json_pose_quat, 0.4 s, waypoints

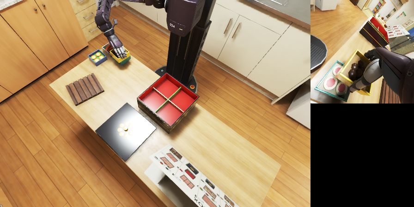R 409 -233 100, 0 0 -100, 23 97 0, 81, tips 12 -11 103, 18 90 103, 4 89 105, -10 89 102, -23 83 88. Base. Camera 932 373 879, -39 -25 -89, -56 83 2
{"arm": {"position": [0.409, -0.233, 0.100], "rotation": [0.002, 0.114, 0.994, 0.000], "gripper": 0.081, "thumb": [0.012, -0.011, 0.103], "index": [0.018, 0.090, 0.103], "middle": [0.004, 0.089, 0.105], "ring": [-0.010, 0.089, 0.102], "little": [-0.023, 0.083, 0.088]}, "base": [0.000, 0.000, 0.000]}

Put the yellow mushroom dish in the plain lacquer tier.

{"arm": {"position": [0.408, -0.234, 0.101], "rotation": [0.001, 0.114, 0.993, 0.001], "gripper": 0.073, "thumb": [0.010, 0.010, 0.106], "index": [0.018, 0.080, 0.106], "middle": [0.004, 0.082, 0.106], "ring": [-0.010, 0.083, 0.103], "little": [-0.024, 0.084, 0.088]}, "base": [-0.040, 0.087, -0.110]}
